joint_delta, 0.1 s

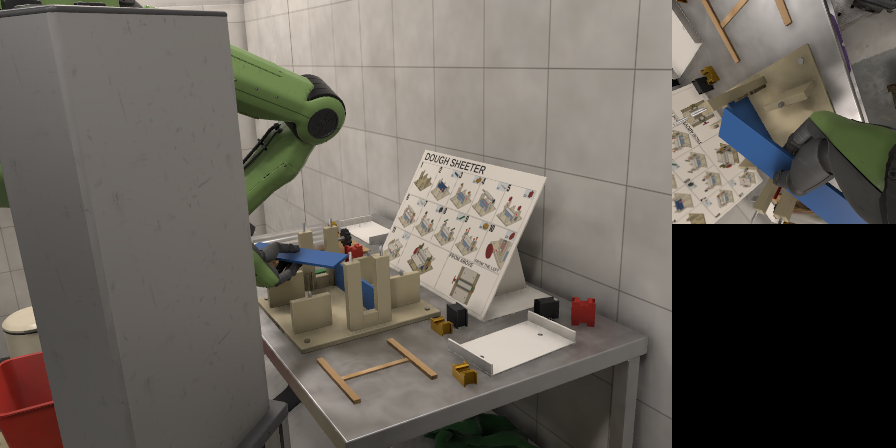R joints -59 54 117 -98 -42, 21 -546 144, -26 -96 4, -17 1 -99, 1, tips 16 39 124, 22 56 125, 4 54 125, -13 51 122. Torso joints 879. Base. Camera -508 459 533, 38 -88 -28, -92 -38 -6

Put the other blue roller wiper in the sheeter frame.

R507493494504493499t502521491i498489496m500495498r501497499 T511 B500500500
